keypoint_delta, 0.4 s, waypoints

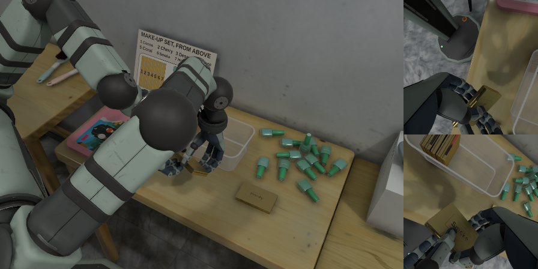R -22 653 550, -55 72 -42, 57 69 44, 55, tips 12 2 104, 17 69 105, 4 69 106, -11 70 102. L -60 637 560, 60 66 44, 52 -75 40, 22, tips 13 -22 104, 17 -57 106, 3 -57 106, -11 -57 103. Base. Camera 795, -1 71 70, 100 1 0

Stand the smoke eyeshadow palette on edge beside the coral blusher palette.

R500500500509510507492490494t500523499i500488499m500493499r500498500 L500499500494510495506492505t500495500i500508500m500507500r500506499 B500500500
